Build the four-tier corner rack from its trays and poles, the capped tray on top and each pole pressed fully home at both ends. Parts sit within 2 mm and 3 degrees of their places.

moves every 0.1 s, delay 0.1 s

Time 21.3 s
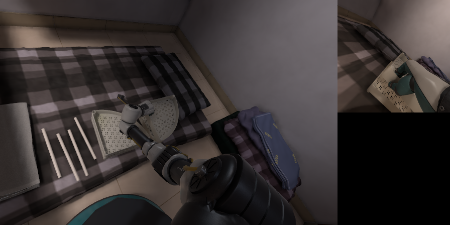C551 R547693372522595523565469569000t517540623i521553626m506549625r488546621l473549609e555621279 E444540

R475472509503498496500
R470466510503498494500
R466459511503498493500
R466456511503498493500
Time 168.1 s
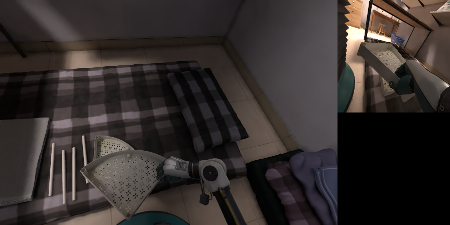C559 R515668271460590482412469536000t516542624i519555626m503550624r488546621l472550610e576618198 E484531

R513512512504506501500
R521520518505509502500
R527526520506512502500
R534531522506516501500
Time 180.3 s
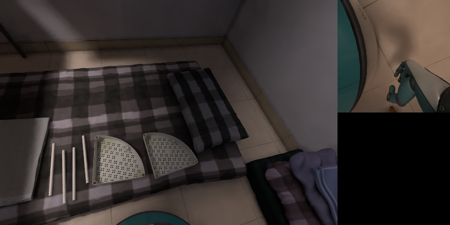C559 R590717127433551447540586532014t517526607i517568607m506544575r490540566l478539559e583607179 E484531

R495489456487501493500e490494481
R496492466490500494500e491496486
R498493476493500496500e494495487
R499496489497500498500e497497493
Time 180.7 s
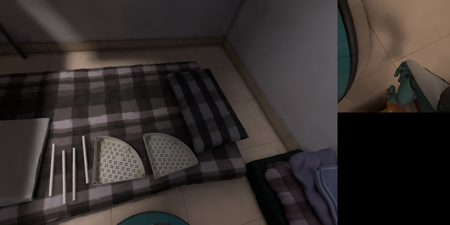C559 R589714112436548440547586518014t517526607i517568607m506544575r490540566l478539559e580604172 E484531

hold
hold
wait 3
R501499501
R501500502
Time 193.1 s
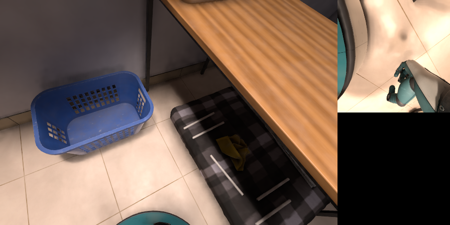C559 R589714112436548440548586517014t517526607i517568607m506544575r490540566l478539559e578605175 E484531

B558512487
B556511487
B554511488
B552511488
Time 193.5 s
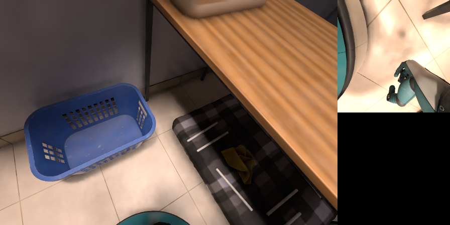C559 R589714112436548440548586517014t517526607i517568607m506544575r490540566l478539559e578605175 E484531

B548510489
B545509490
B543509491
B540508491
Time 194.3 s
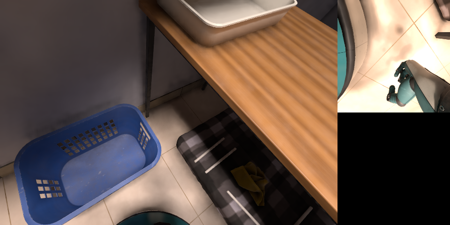C559 R589714112436548440548586517014t517526607i517568607m506544575r490540566l478539559e579605174 E484531

B521504496
B517504496
B513503497
B508502498
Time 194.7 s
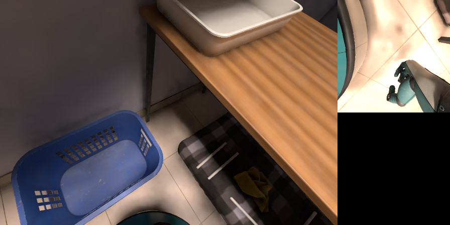C559 R589714111436548440548586517014t517526607i517568607m506544575r490540566l478539559e579605173 E484531

B504501499
hold
hold
hold
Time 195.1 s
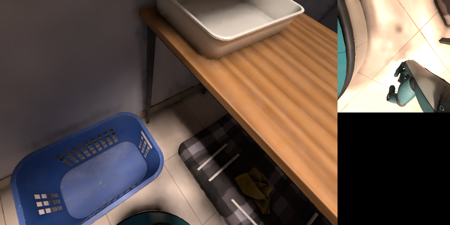C559 R589714112436548440548586517014t517526607i517568607m506544575r490540566l478539559e580605172 E484531

R501503510502498501500
R502507521504496502500
R503513535507494504500
R503514542508492505500
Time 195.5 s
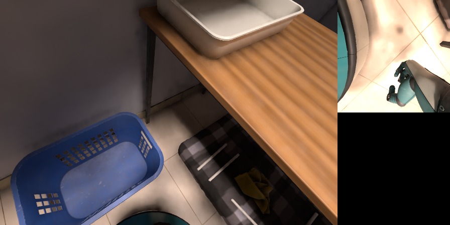C559 R590716117437549439545586522014t517526607i517568607m506544575r490540566l478539559e581605173 E484531

R503516552510491506500
R502514553511490506500
R500514557511489506500
R498511557511488506500
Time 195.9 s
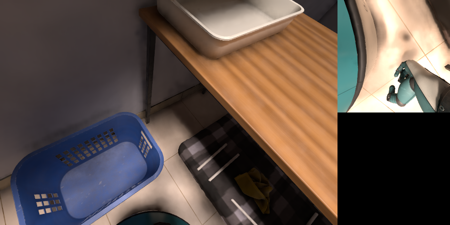C559 R591723138441552438534585540014t517526607i517568607m506544575r490540566l478539559e584605176 E484531

R497509558512487506500
R495506557512486506500
R493504556511485506500
R491501555511485506500
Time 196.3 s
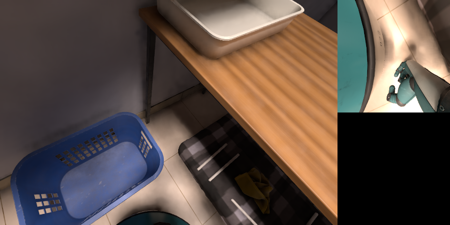C559 R590728162449558436517579558014t517526607i517568607m506544575r490540566l478539559e587605178 E484531

R490499555512485505500
R489497554512485505500
R488495551512485505500
R486494551512485504500
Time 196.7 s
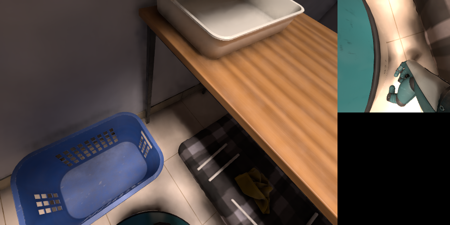C559 R587728184459565436497569572014t517526607i517568607m506544575r490540566l478539559e589604180 E484531

R486492549512485503500
R486490547511484503500
R485488545512484503500
R484487545512485502500
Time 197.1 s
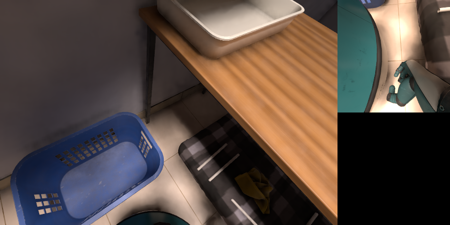C559 R582725204470574439476556579014t517526607i517568607m506544575r490540566l478539559e590605182 E484531

R484486543512485501500
R484485543513485501500
R484484542514485500500
R485483542514486499500
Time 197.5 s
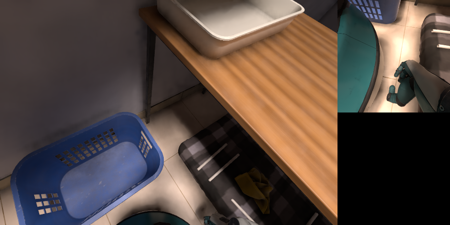C559 R576720223481583448458541581014t517526607i517568607m506544575r490540566l478539559e590605183 E484531

R485483543514486498500
R486483543514487498500
R487483543515488497500
R489483544516488496500
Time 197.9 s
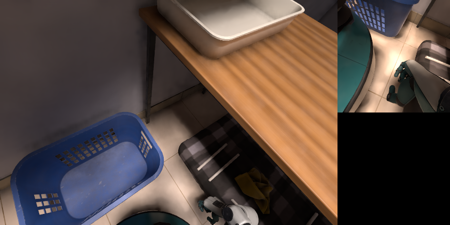C559 R571714241493593463443527578014t517526607i517568607m506544575r490540566l478539559e590606185 E484531

R491484545517489496500
R494486547517491495500
R498490549517494494500
R502494551517496493500
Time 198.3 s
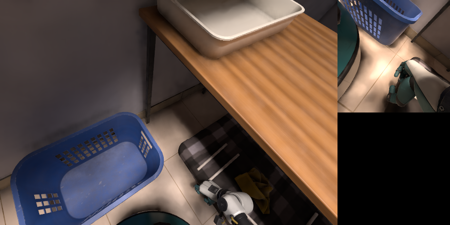C559 R569709261504599486434513574014t517526607i517568607m506544575r490540566l478539559e587610189 E484531

R508499553517498492500
R512503551516501491500
R516508547514504492500
R518511541512505493500
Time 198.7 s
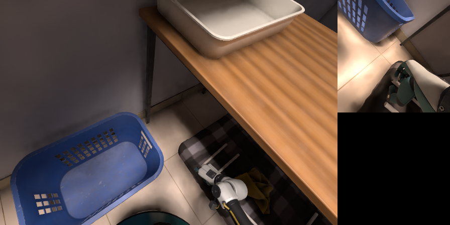C559 R573709284515599508434504575014t517526607i517568607m506544575r490540566l478539559e582615199 E484531

R517511532509505495500
R512508521506505496500
R507504510
hold
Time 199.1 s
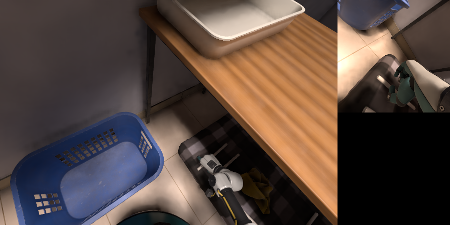C559 R580714296522596517439500579014t517526607i517568607m506544575r490540566l478539559e578618207 E484531

R501498500
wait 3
R499498499
R499497498
hold
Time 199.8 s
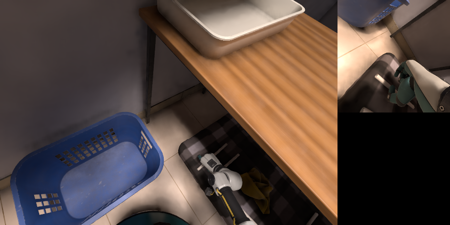C559 R580714296523596518439500579014t517526607i517568607m506544575r490540566l478539559e578618206 E484531

hold
hold
R499509500
R499519500
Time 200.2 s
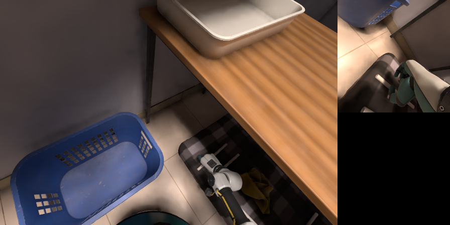C559 R580714296523596518439500579014t517526607i517568607m506544575r490540566l478539559e578619207 E484531

R499522500
R499518500
R499513499
R499510499
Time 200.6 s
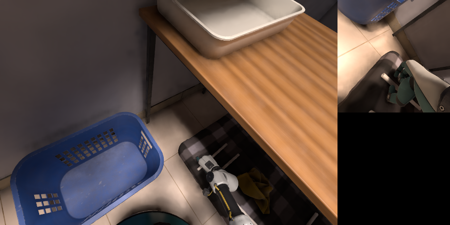C559 R580723296523596518439500579014t517526607i517568607m506544575r490540566l478539559e574620214 E484531

R500505499
hold
hold
R500500500
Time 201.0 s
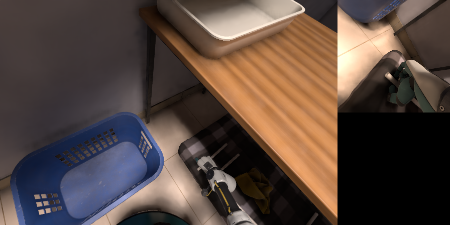C559 R580726296523596518439500579014t517526607i517568607m506544575r490540566l478539559e574621215 E484531

R500501500
Ri499501501
hold
Ri499501502
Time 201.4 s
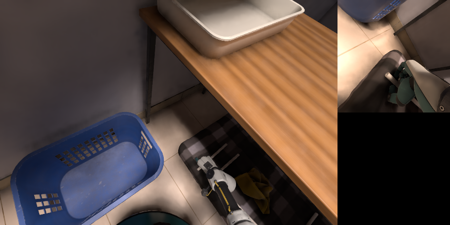C559 R580726296523596518439500579014t517526606i517567607m506544575r490540566l478539559e574621216 E484531

hold
Rt501505501i500497502
Ri500496501
Ri500496501
R500500498t500502500i500496501
Ri500496501
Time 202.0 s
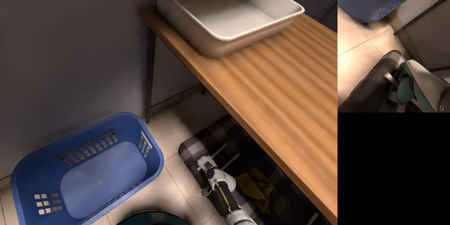C559 R580726296523596518439500579007t517531607i518563607m506544575r490540566l478539559e574621216 E484531

Rt500502500i500496501
Rt500503500i500496501
Rt500503500i500496501
Rt500503500i500495501
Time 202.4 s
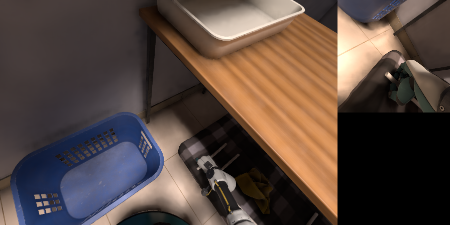C559 R580726297523596518439499579003t517533607i518560608m506544575r490540566l478539559e574621216 E484531

Rt501502498i501497498m500500499r500500499
Rt502509494i502491494m500500497r500500497l501500498
Rt502516490i503485490
Rt502517490i503484491m500500497r500500497l501501497
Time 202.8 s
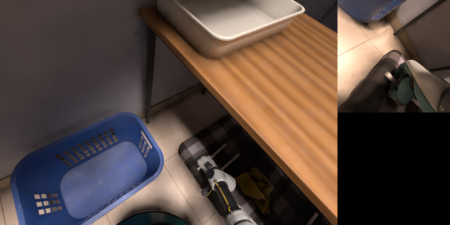C559 R580726296523596518439499579001t518535605i519558606m506544572r490540564l479539558e574621216 E484531

Rt502517491i503483490m500500497r500500497
Rm500500497r500500497l500500498
Rm500500497r500500497l500500498
Rm500500497r500500497l500500498
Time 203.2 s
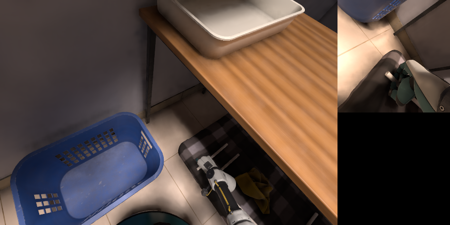C559 R580726296523596518439499579000t518536604i519558606m506544569r490540561l479540555e574621216 E484531

hold
Rm500500497r500501497l500501498
hold
Rt502516492m500500497l500501498
Rm500501498r500501499l502498502
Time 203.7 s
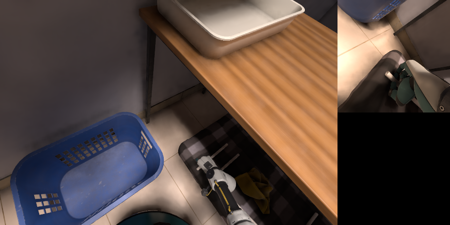C559 R580726296523596518439499579000t518536605i519558607m506544564r490541557l478541552e574621216 E484531

hold
hold
Rl501499501
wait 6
R500493498
R499486498
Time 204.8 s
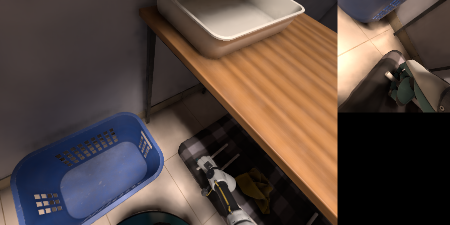C559 R580726296523596518439500579001t518536605i519558607m506545563r491542557l480538554e574621215 E484531

R499479499
R499476500
R500475500
R499477500
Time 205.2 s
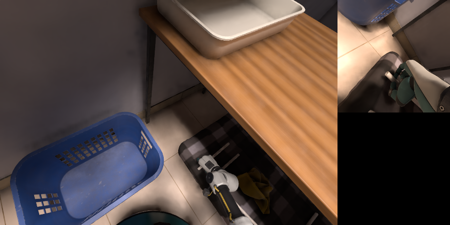C559 R579718296523596518439500579001t518536605i519558607m506545563r491542557l480538554e577619208 E484531

R499485499
R500493499
hold
R500498500
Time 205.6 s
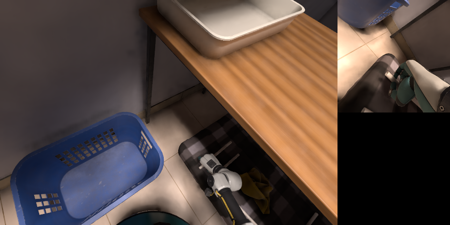C559 R579713295523596517439500579001t518536605i519558607m506545563r491542557l480538554e578618206 E484531

R498497500
R490494498500499501500
R480489495498499501500
R470481491496500501500
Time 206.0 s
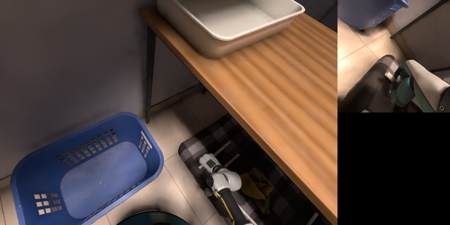C559 R576712295522596517439500579001t518536605i519558607m506545563r491542557l480538554e577619204 E484531

R465474487494502502500
R467467481492506502500
R475463476489510503500
R485466472488514503500
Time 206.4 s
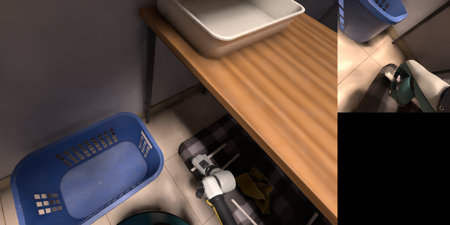C559 R563700287520598504445507583001t518536605i519558607m506545563r491542557l480538554e573618194 E484531

R493472471488515503500
R499478468488516503500
R502480468488515503500
R503483465488515504500
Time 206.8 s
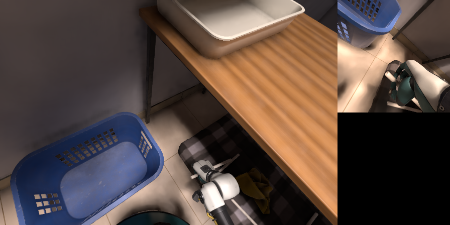C559 R561690274514598484463520591001t518536605i519558607m506545563r491542557l480538554e575614185 E484531

R503486462488515505500
R502489459487515506500
R501489457487514506500
R500490454487513506500
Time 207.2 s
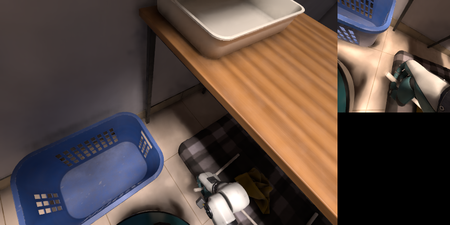C559 R561685257500594465481534592001t518536605i519558607m506545563r491542557l480538554e581607176 E484531

R499490451487513507500
R498490449487513508500
R497490448487512509500
R495489448487512510500
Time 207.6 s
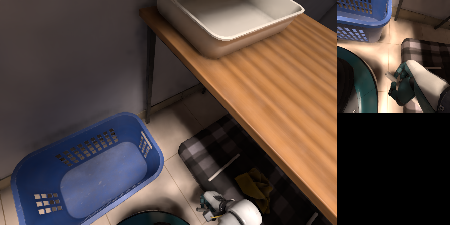C559 R560681236483585451493549587001t518536605i519558607m506545563r491542557l480538554e590594167 E484531

R493487449487512510500
R492486451488511510500
R492486456489510509500
R494487466492508507500
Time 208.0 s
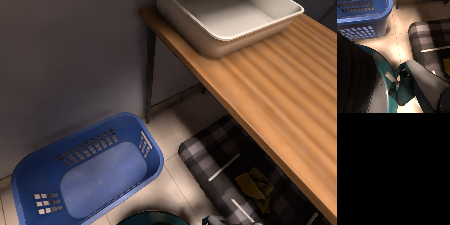C559 R556676215463572442498562578001t518536605i519558607m506545563r491542557l480538554e597580161 E484531

R496490477494506505500
R497494488
R499497495499501501500
hold
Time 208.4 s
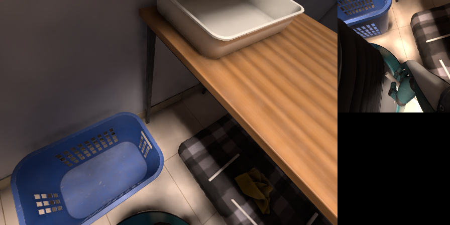C559 R554673209456567440499566575001t518536605i519558607m506545563r491542557l480538554e599574160 E484531

R500499500
hold
B498500501
B493500504
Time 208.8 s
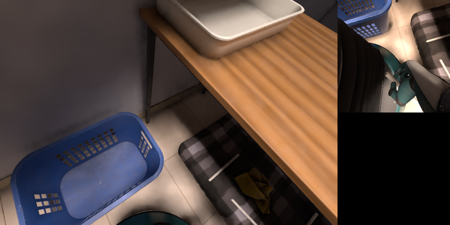C559 R554673209456567440499566575001t518536605i519558607m506545563r491542557l480538554e600574160 E484531

R500498499500500500500 B487501507
B482501510
B477502513
B472502516
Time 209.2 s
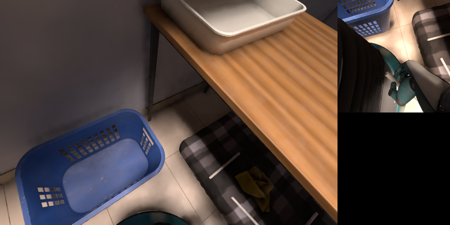C559 R554673209456567440499566575001t518536605i519558607m506545563r491542557l480538554e600574160 E484531

B467502518
B463501521
B458501524
B454502526
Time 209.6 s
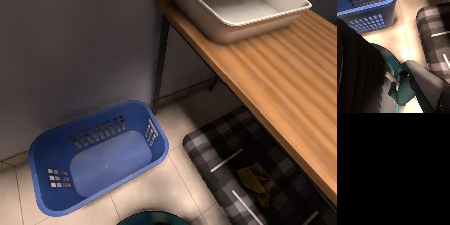C559 R554673209456567440499566575001t518536605i519558607m506545563r491542557l480538554e600574160 E484531

B449502528
B445502531
B442502533
B439502534
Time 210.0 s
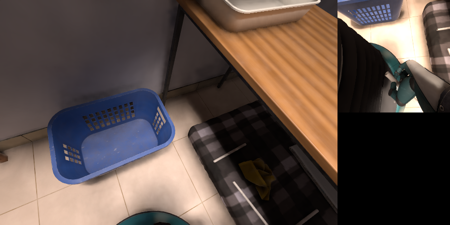C559 R554673209456567440499566575001t518536605i519558607m506545563r491542557l480538554e600574160 E484531

B435502536
B433502538
B430502540
B428502540
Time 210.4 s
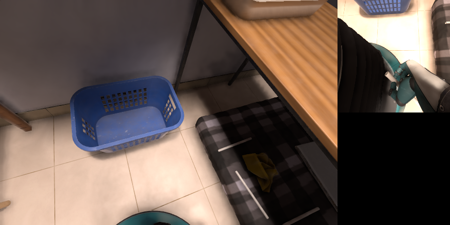C559 R554673209456567440499566575001t518536605i519558607m506545563r491542557l480538554e600574160 E484531

B427502541
B424502543
B424502543
B424503543
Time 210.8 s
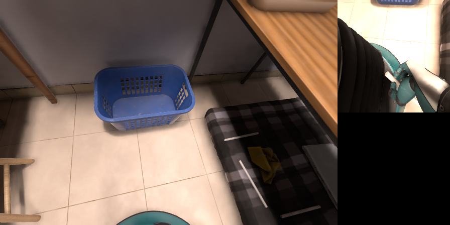C559 R554673209456567440499566575001t518536605i519558607m506545563r491542557l480538554e600574161 E484531

B423503543
B422502543
B422502543
B424502543
